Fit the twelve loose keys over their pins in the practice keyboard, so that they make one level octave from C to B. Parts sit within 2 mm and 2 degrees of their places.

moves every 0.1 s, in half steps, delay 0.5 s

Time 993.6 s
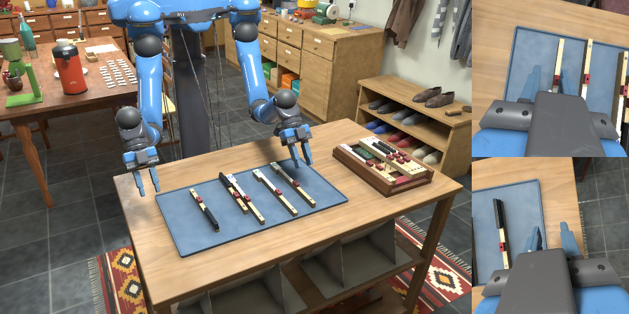C532 R433667465527579445410500456035e415670558 L548673504525579445409501459034e521667602

L492508494
hold
hold
L500514496
L500528496
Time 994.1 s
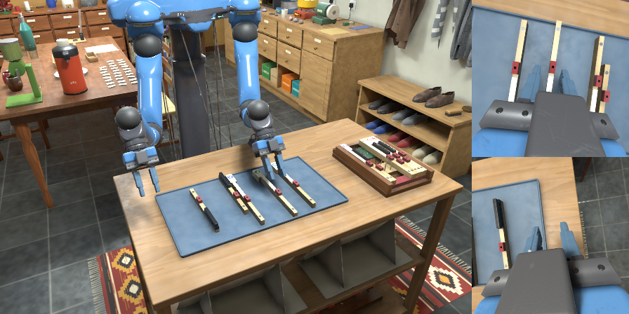C532 R433667465527579445410500456035e415670558 L529679498526579445409501459034e512667600

L500540496499500502500
L500544496
L500538496
L500528496500498500500
L500516496
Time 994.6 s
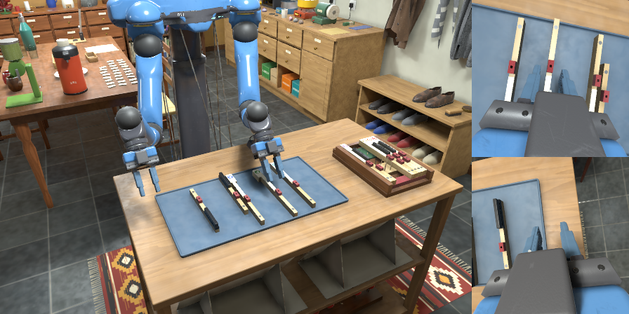C532 R433667465527579445410500456035e415670558 L529681498525579445409500459034e512668601

hold
hold
L502504496502500501466
hold
hold
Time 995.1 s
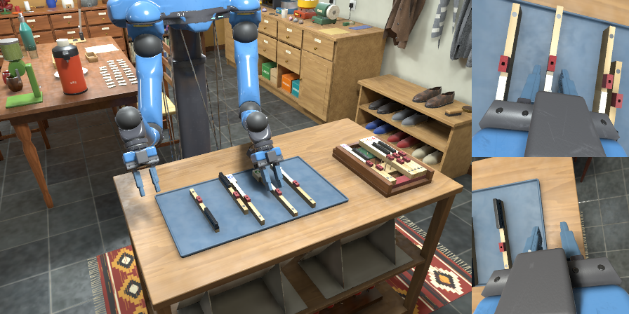C532 R433667465527579445410500456035e415670558 L529689497525579444409500458034e512669603

hold
hold
hold
L499502497
L499490497
L502472496
